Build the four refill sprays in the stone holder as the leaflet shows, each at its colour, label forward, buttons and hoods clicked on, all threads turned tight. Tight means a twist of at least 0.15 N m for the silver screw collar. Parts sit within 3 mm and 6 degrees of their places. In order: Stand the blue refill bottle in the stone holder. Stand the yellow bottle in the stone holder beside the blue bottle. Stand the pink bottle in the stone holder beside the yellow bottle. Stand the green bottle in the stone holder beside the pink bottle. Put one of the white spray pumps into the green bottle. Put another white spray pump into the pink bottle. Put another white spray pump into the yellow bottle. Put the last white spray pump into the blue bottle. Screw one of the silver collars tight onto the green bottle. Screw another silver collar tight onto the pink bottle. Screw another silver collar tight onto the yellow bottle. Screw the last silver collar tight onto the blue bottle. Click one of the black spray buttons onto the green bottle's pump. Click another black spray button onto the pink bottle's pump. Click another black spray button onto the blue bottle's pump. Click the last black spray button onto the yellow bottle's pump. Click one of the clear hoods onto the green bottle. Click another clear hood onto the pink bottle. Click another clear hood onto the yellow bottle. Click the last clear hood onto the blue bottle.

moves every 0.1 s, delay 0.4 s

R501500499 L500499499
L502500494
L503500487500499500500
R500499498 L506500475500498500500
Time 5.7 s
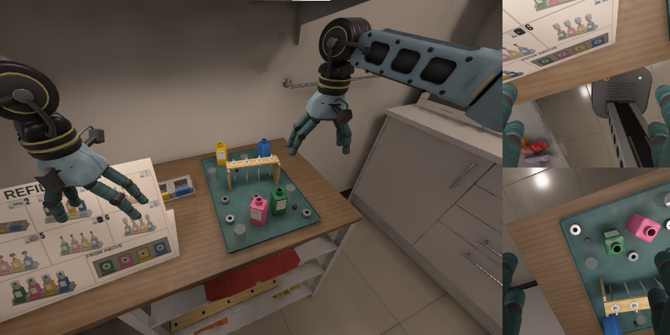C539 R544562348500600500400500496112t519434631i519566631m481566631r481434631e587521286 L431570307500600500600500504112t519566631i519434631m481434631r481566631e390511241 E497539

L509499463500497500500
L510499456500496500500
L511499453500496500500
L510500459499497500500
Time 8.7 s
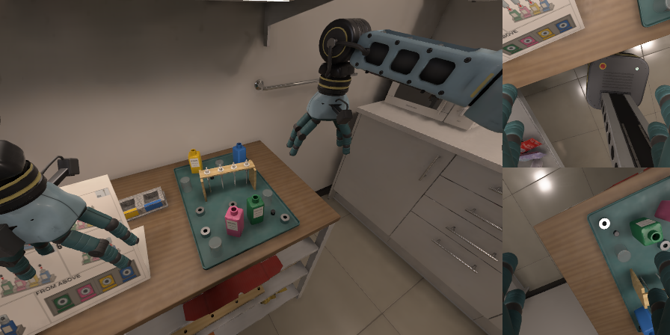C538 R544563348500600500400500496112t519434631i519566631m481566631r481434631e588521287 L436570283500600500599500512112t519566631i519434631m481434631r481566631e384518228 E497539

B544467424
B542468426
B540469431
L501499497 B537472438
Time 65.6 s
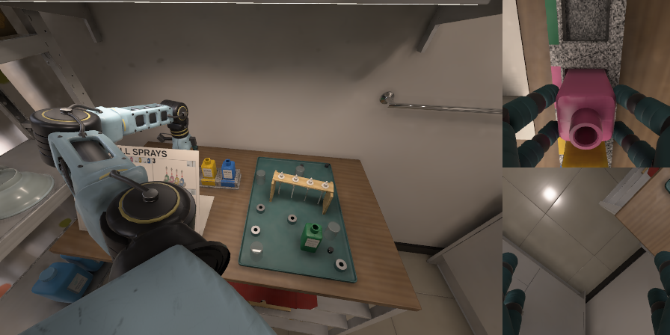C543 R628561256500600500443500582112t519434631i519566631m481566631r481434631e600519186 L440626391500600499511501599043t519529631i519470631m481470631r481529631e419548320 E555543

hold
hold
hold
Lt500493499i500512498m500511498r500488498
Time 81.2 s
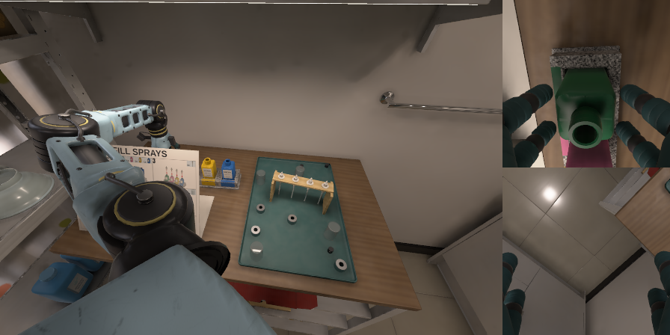C543 R628561256500600500443500582112t519434631i519566631m481566631r481434631e600519186 L420626392500600499515501599056t519536631i519464631m481464631r481536631e418550319 E555543

L520446494500495500500e496491493
L535452491500491500500e498493497
L550465488500487500500e499496498
L560479486500484500500e502498503
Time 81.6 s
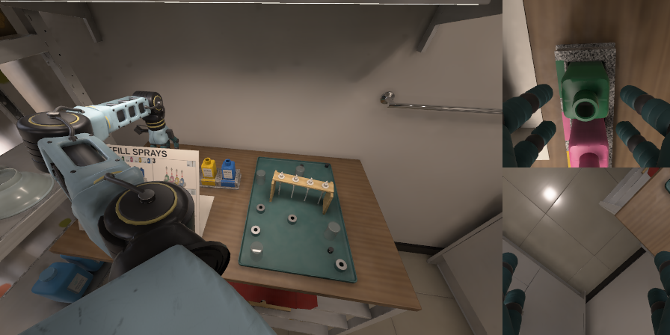C543 R628561256500600500443500582112t519434631i519566631m481566631r481434631e600519186 L421616392500600499515501599056t518536631i519464631m481464631r481536631e417548317 E555543

L565490485500483500500e505501508
L567497484499482499500
L568500484499482499500
L568502484499482499500
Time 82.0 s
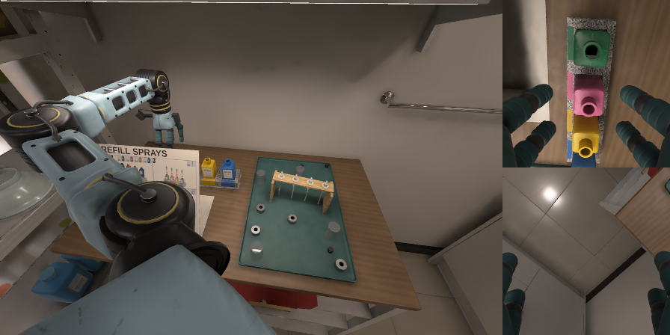C543 R628560256500600500443500582112t519434631i519566631m481566631r481434631e600519187 L433601390499600500503500600056t518536631i519464631m481464631r481536631e415545315 E555543

L568502484500482499500
L569502484500482499500
L568502484500482499500
L568502483500482499500
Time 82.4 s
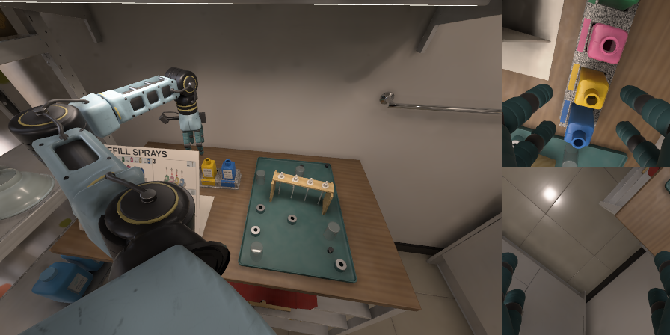C543 R628561256500600500443500582112t519434631i519566631m481566631r481434631e600519186 L456600385499600500482500598056t518536631i519464631m481464631r481536631e417545318 E555543

L568502483500483499500
L568502484500483499500
L567502484500483499500
L567502484500482499500
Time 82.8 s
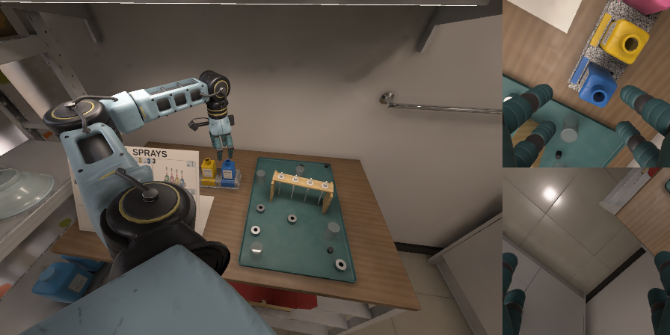C543 R628561256500600500443500582112t519434631i519566631m481566631r481434631e599519186 L482601379499600500459500591056t518536631i519464631m481464631r481536631e426547328 E555543

L567503484500482499500
L565504484500483500500
L558506486500485500500
L548509488501487499500
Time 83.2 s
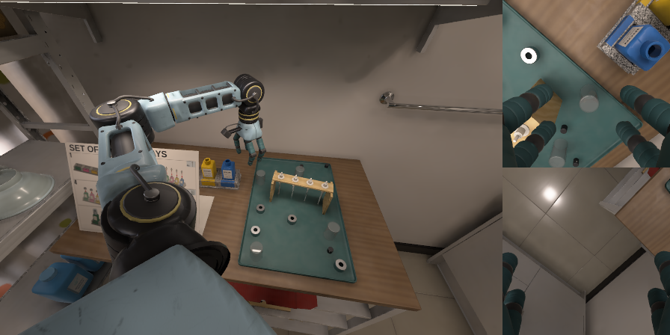C543 R628561256500600500443500582112t519434631i519566631m481566631r481434631e599519186 L503602375499600500443500582056t518536631i519464631m481464631r481536631e435550335 E555543

L535512491501491499500
L522513493501494499500e519503504
L511509496
hold
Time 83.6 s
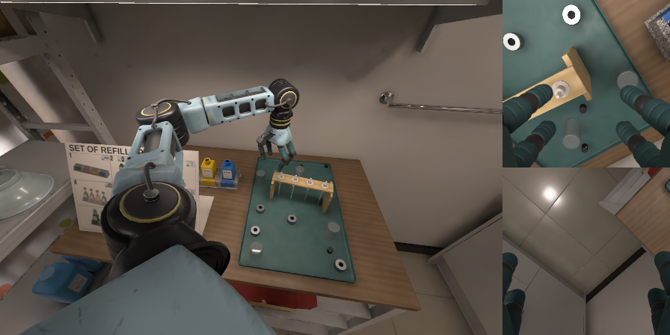C543 R628561256500600500443500582112t519434631i519566631m481566631r481434631e599519186 L524604370499600499428500569056t518536631i519464631m481464631r481536631e452555342 E555543

hold
hold
L497504500t500498500i500502500m500502500r500498500
L496509501500500499500t500488500i500512500m500512500r500488500
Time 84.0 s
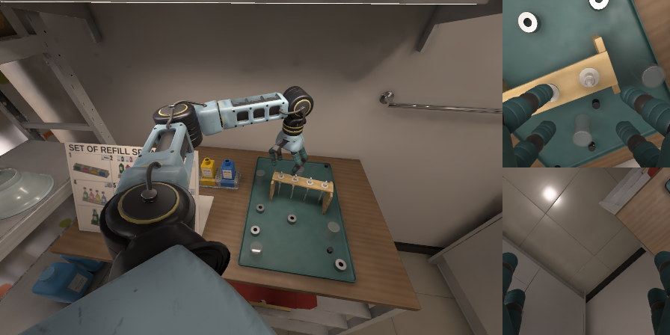C543 R628561256500600500443500582112t519434631i519566631m481566631r481434631e599519186 L532608368499600500423500564056t518536631i519464631m481464631r481536631e459556344 E555543

L496513501
L498514500t500488500i500512500m500512500r500488500
L499514499t500499500i500503499m500502499r500497499
L500513499t500495499i500508498m500508498r500492498
L499509498t500498500i500503500m500502500r500498500
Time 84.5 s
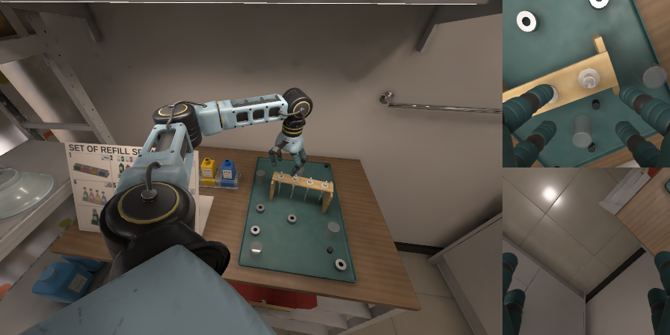C543 R628561256500600500443500582112t519434631i519566631m481566631r481434631e599519186 L532610369500600500423500564045t518530631i519469631m481469631r481531631e459557344 E555543

Lt500495499i500507499m500507499r500493499
Lt500497501i500502501m500502501r500498501
Lt500498500i500504499m500503500r500496499
Lt500494498i500509497m500509497r500490497
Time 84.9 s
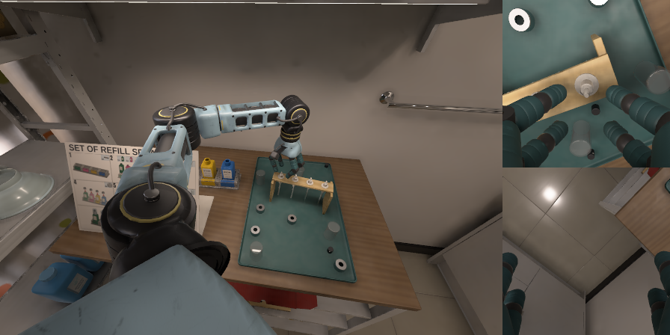C543 R628561256500600500443500582112t519434631i519566631m481566631r481434631e599519186 L531615369500600500423500564029t518523630i519478630m481477630r481522630e459558344 E555543

L500499499t500498500i500503500m500503500r500497500
Lt500497501i500502501m500502501r500498501
Li500501502m500501502r500499502
Lt500497501i500502501m500502501r500498501
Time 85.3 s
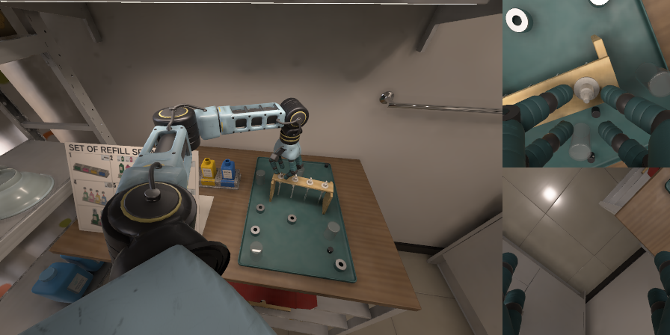C543 R628561256500600500443500582112t519434631i519566631m481566631r481434631e599519186 L531616369500600500423500564022t518519631i519481631m481481631r481519631e458558344 E555543

Lt500495500i500504500m500504500r500496500
Lt500495500i500504500m500505500r500495500
Lt500494500i500504500
Lt501500500i500499500m500504500r500496500
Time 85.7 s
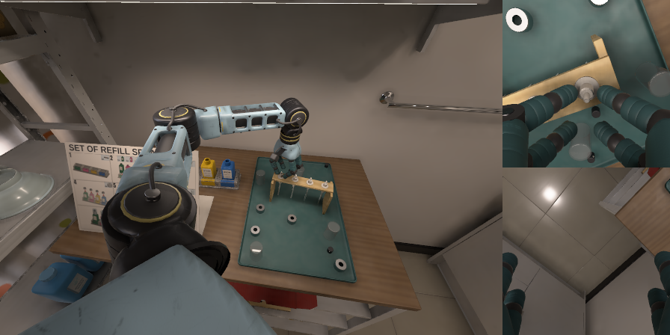C543 R628561256500600500443500582112t519434631i519566631m481566631r481434631e599519186 L531616369500600500423500564014t518516631i519486631m481485631r481514631e458558344 E555543

Lt500501499m500504500r500496500
Lm500505500r500495500
hold
Lt500497499i500504499m500502499r500498499
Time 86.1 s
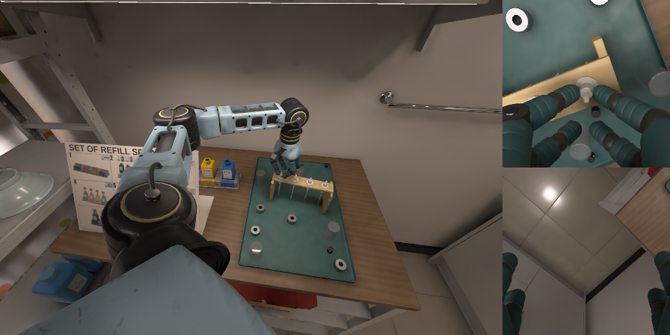C543 R628561256500600500443500582112t519434631i519566631m481566631r481434631e599519186 L531616369500600500423500564009t518512632i519487631m481489631r481510631e458558344 E555543

Lt500493498i500510496m500507496r500493496
Lt500489496i500516494m500513493r500487493
Lt500489496i500516493m500515492r500485492
L499494499i500516493
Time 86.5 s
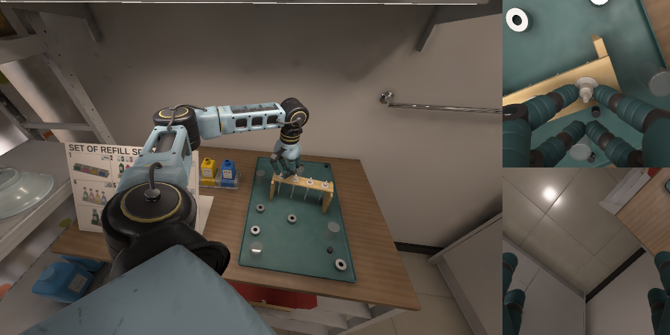C543 R628561256500600500443500582112t519434631i519566631m481566631r481434631e599519186 L531616369500600500423500564011t518513631i519486631m481493631r481507631e458558344 E555543

L500484499
L500473499
L500465498
L500460498
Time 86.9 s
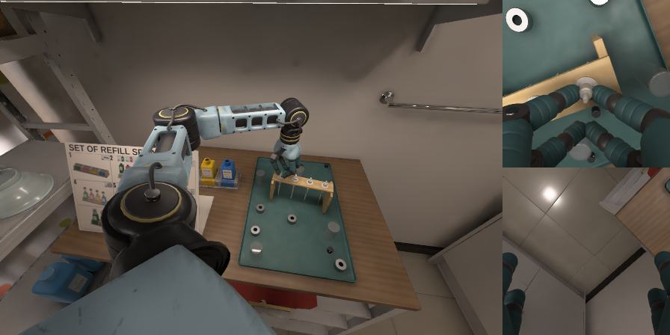C543 R628561256500600500443500582112t519434631i519566631m481566631r481434631e599519186 L531616369500600500423500564007t518511630i519488631m481494630r481505630e458558344 E555543

L499458499
L500457499
L500457499
L494462500
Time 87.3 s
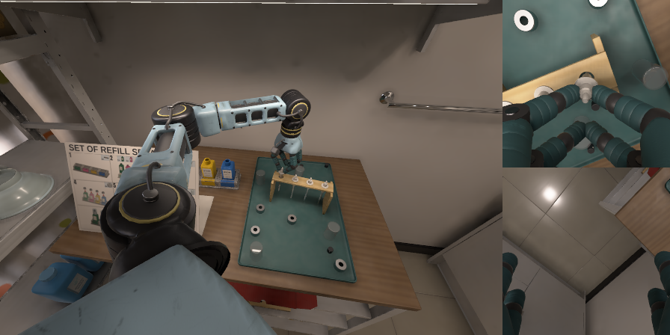C543 R628561256500600500443500582112t519434631i519566631m481566631r481434631e599519186 L531608369501600500423501564006t518511630i519488631m481494630r481505630e458556344 E555543

L482472503
L467482506
L454490510
L444494513
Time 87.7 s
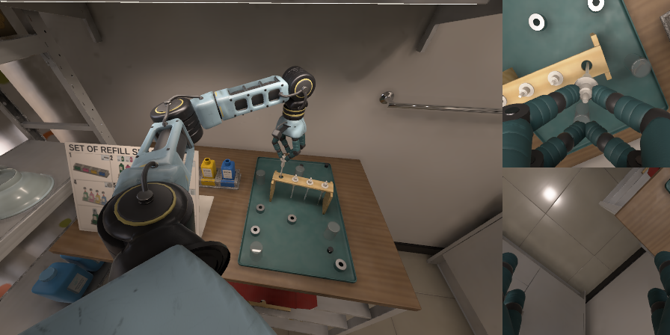C543 R628561256500600500443500582112t519434631i519566631m481566631r481434631e599519186 L531594369501600500423501564006t518511630i519488631m481494630r481505630e460554344 E555543

L437496514
L434497514
L433497515
L433496515
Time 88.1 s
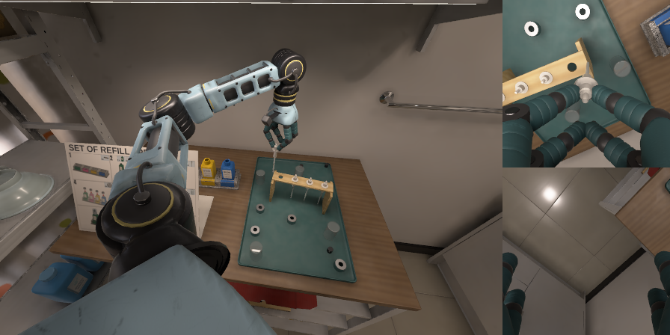C543 R628561256499600500443500582112t519434631i519566631m481566631r481434631e599519186 L522586371501600500423500564006t518511630i519488631m481494630r481505630e453551343 E555543

L433496515
L433496515e471497479
L432497515e475500480
L432497514e478500480
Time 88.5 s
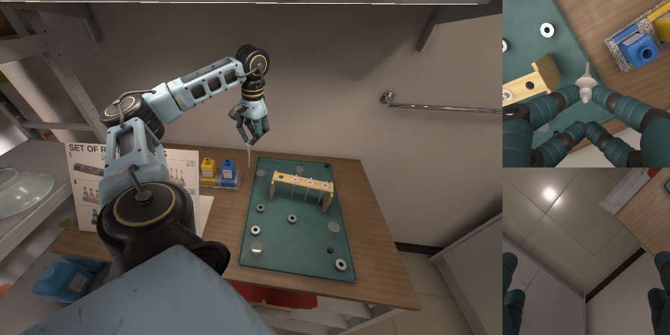C543 R628561256500600500443500582112t519434631i519566631m481566631r481434631e599519186 L500585377501600500423501564006t518511630i519488631m481494630r481505630e437550336 E555543

L432498514
L433497515
L433497515
L433497515
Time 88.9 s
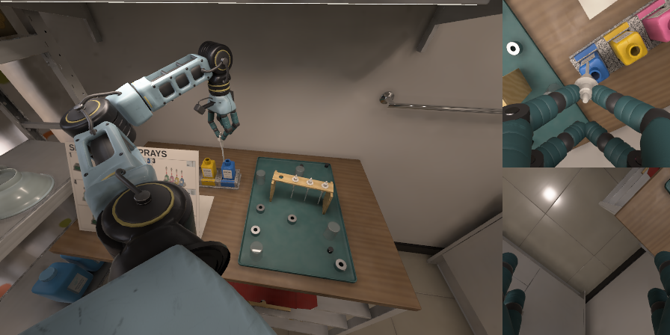C543 R628561256500600500443500582112t519434631i519566631m481566631r481434631e599519186 L477584383501600500423501564006t518511630i519488631m481494630r481505630e426548328 E555543

L433498515
L436500514
L443503512
L454507510
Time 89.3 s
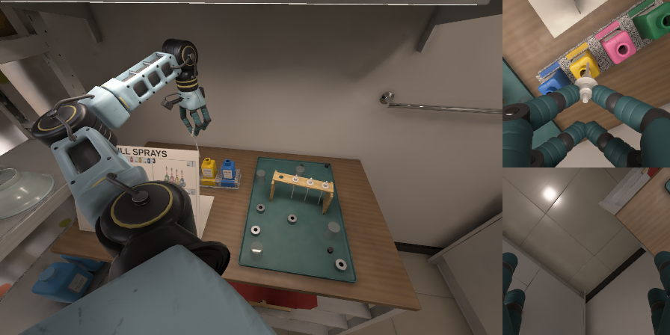C543 R628561256500600500443500582112t519434631i519566631m481566631r481434631e600519186 L454584389501600500423501564006t518511630i519488631m481494630r481505630e420548322 E555543

L467511507
L480511504
hold
hold
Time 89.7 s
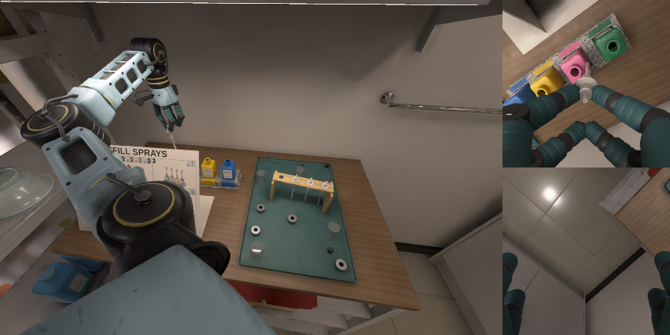C543 R628561256500600500443500582112t519434631i519566631m481566631r481434631e600519186 L432584394502600499423502564006t518511630i519488631m481494630r481505630e419546320 E555543

hold
hold
L499505499500500500500
L498513499499500499500e501506501
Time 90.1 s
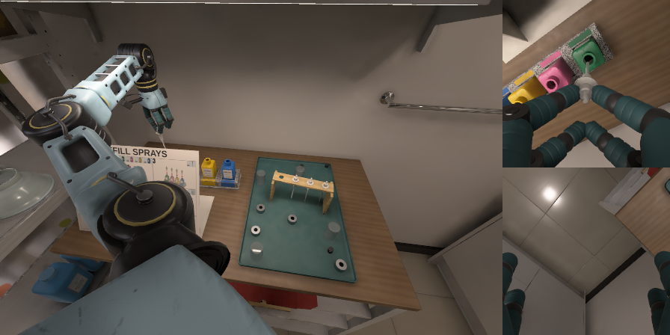C543 R628561256500600500443500582112t519434631i519566631m481566631r481434631e600519186 L423588396501600499423501564006t518511630i519488631m481494630r481505630e419546321 E555543

L498524499
L498533499
L499536498
L499535498
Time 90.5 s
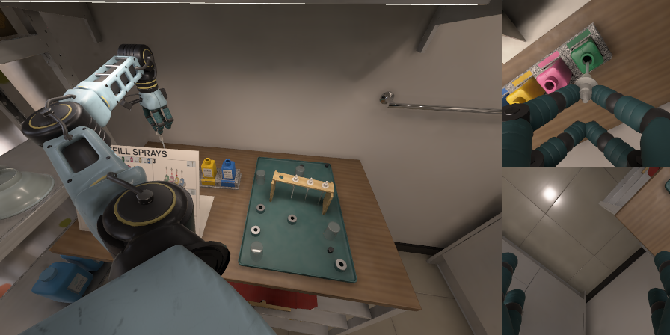C543 R628561256500600500443500582112t519434631i519566631m481566631r481434631e600519186 L423589396501600499423501564006t518511630i519488631m481494630r481505630e419547321 E555543

L500529498
L500524498
L500521498
L499520499
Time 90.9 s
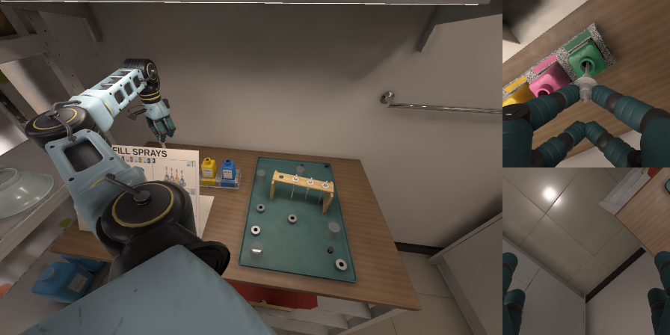C543 R628561256500600500443500582112t519434631i519566631m481566631r481434631e600519186 L422600396501600499423502564006t518511630i519488631m481494630r481505630e419548320 E555543

L499518499
L500514499
L500511498
L500508498
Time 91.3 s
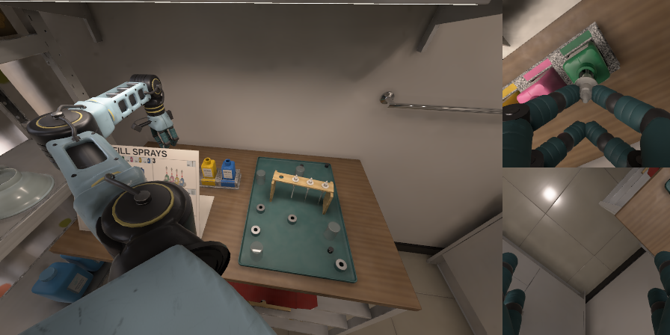C543 R628561256500600500443500582112t519434631i519566631m481566631r481434631e600519186 L423608396501600499423502564006t518511630i519488631m481494630r481505630e419549320 E555543

L500505498
hold
hold
hold
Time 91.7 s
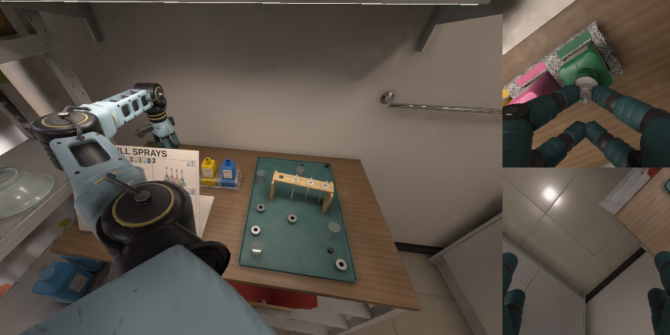C543 R628561256500600500443500582112t519434631i519566631m481566631r481434631e600519186 L423615396501600499423502564006t518511630i519488631m481494630r481505630e419550321 E555543

Lt500495498i500508497m500507497r500493497
Lt500499500i500500499m500501500r500501500
Lt500502500i500498500m500498500r500502500
Lt500504500i500496500m500496500r500504500
Lt500508500i500493500m500490500r500510500
Lt500509500i500492500m500490500r500511500
Lt500504500i500497500
Lm500495500
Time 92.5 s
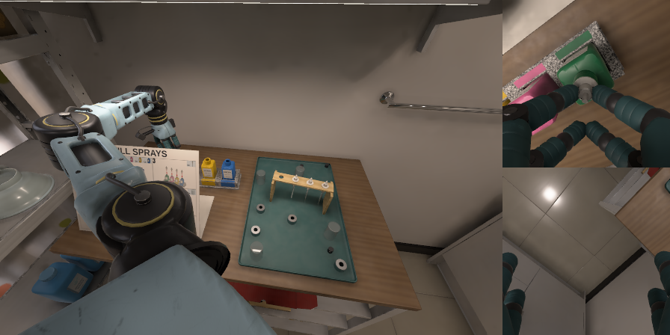C543 R628561256500600500443500582112t519434631i519566631m481566631r481434631e600519186 L422616396501600499423502564009t518512631i519486631m481493631r481507631e419550321 E555543

L499493499
L499484499e499503500
L502469499
L507455499
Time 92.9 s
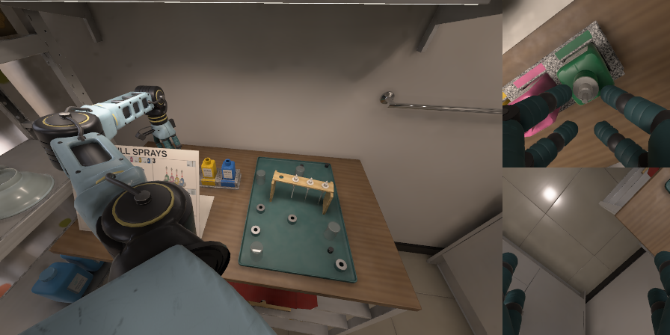C543 R628561256500600500443500582112t519434631i519566631m481566631r481434631e600519186 L423616396501600499423502564024t518520631i519480631m481484631r481516631e419550321 E555543

L519449499
L535453500
L551466501
L562481501
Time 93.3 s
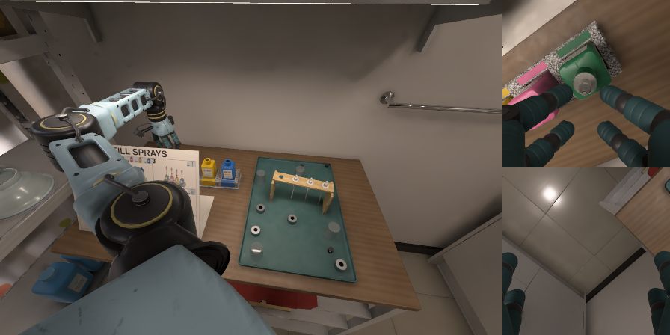C543 R628561256500600500443500582112t519434631i519566631m481566631r481434631e600519186 L423611396501600499423502564022t518519631i519481631m481481631r481518631e419550320 E555543

L568493498
L570498493
L569500488
L569501484
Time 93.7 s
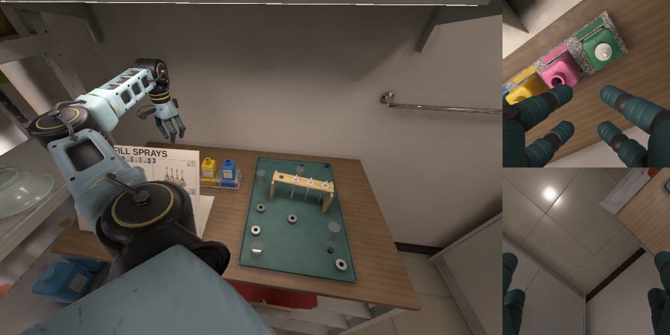C543 R628561256500600500443500582112t519434631i519566631m481566631r481434631e600519187 L435595397501600499423501564022t518519631i519481631m481481631r481518631e421548323 E555543

L569501481
L568501478
L567501476
L566501475500500500500
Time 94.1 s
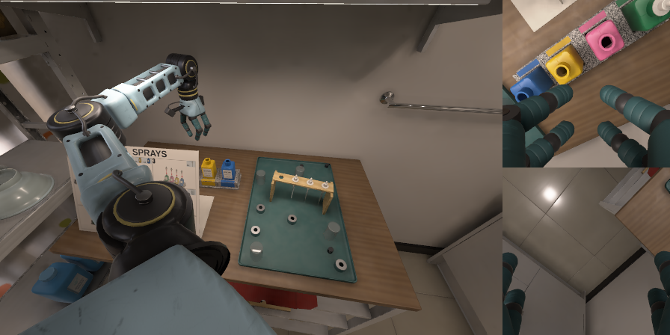C543 R628561256500600500443500582112t519434631i519566631m481566631r481434631e599519186 L456594396501600499423501564022t518519631i519481631m481481631r481518631e424548326 E555543

L566501474
L566501473
L566501474
L566501474
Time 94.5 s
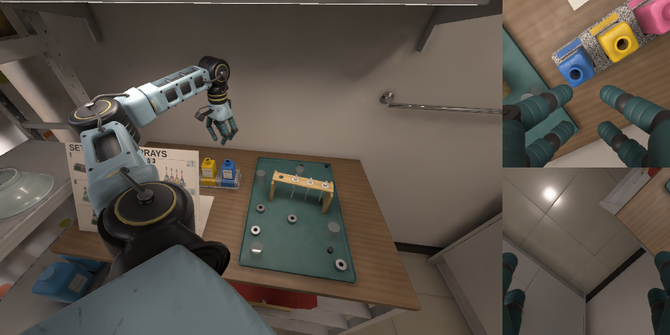C543 R628561256500600500443500582112t519434631i519566631m481566631r481434631e599519186 L479595389500600499423501564022t518519631i519481631m481481631r481518631e430549331 E555543

Re500501501 L566501474e542504518
L566501473
L564503474
L561507475
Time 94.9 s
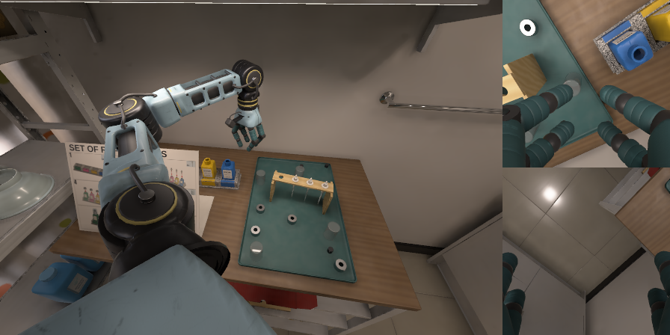C543 R628561256500600500443500582112t519434631i519566631m481566631r481434631e599519186 L505595380500600500423500564022t518519631i519481631m481481631r481518631e443552339 E555543

L554513478
L544519481
L531524486
L518525492
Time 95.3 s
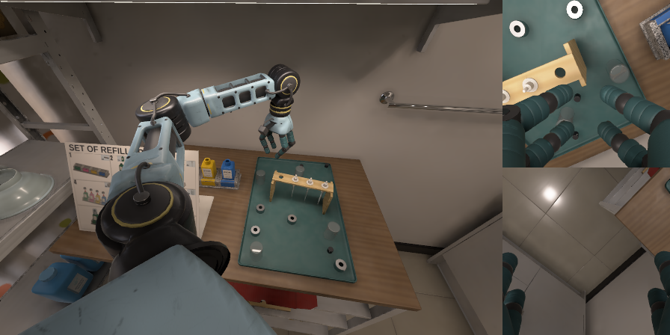C543 R628561256500600500443500582112t519434631i519566631m481566631r481434631e599519186 L525596372500600499423500564022t518519631i519481631m481481631r481518631e455552343 E555543

L508520496
L502512498
hold
L499501499501500500500
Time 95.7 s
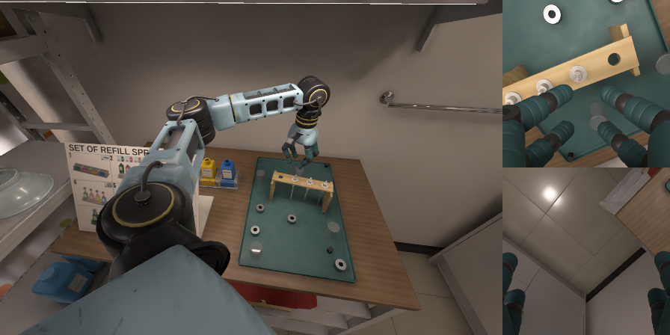C543 R628561256500600500443500582112t519434631i519566631m481566631r481434631e599519186 L541602366500600499423500564022t518519631i519481631m481481631r481518631e468555345 E555543

hold
hold
L499504499
L498510500
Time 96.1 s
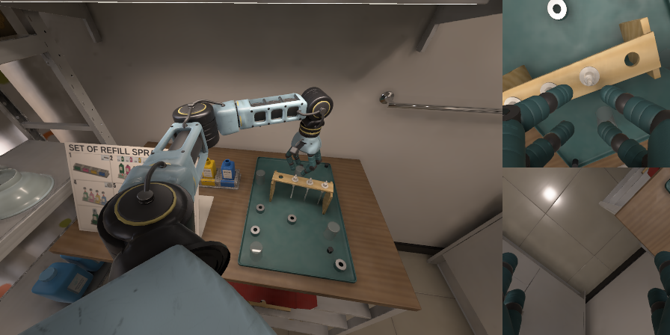C543 R628561256500600500443500582112t519434631i519566631m481566631r481434631e599519186 L544607365500600499423501564022t518519631i519481631m481481631r481518631e470556345 E555543

L498514500
L498516500
L499515499
L499514499
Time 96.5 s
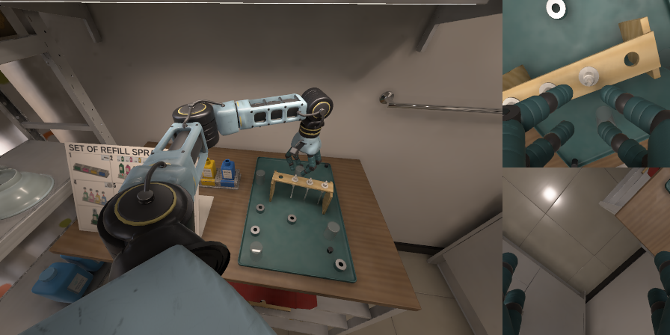C543 R628561256500600500443500582112t519434631i519566631m481566631r481434631e599519186 L544608365500600500423500564022t518519631i519481631m481481631r481518631e469557345 E555543

L500509499
hold
hold
hold
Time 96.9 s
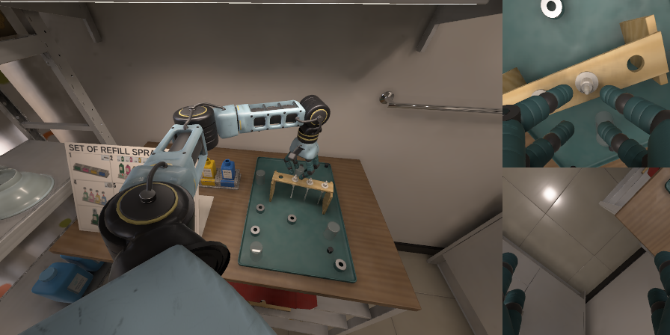C543 R628561256500600500443500582112t519434631i519566631m481566631r481434631e599519186 L543614365500600500423500564022t518519631i519481631m481481631r481518631e469559345 E555543

L499499498t500496500i500504500m500504500r500496500
hold
Li500504500
Lt500496500i500504500m500504500r500496500
Lt500496500i500504500m500504500r500496500
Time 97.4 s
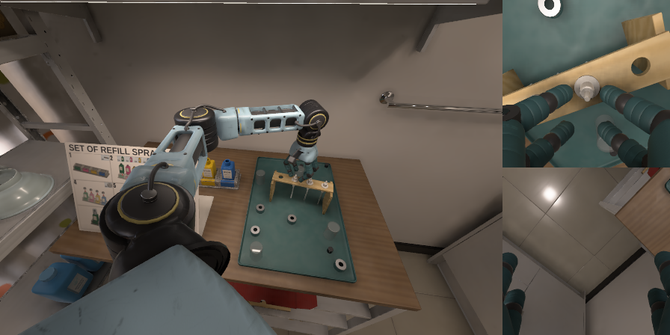C543 R628561256500600500443500582112t519434631i519566631m481566631r481434631e599519186 L543616365500600500423500564022t518519631i519481631m481481631r481518631e469559345 E555543

Li500504500
Lt500496500i500504500m500504500r500496500
Lt500501500i500499500m500504500r500496500
hold
Lm500504501r500496501
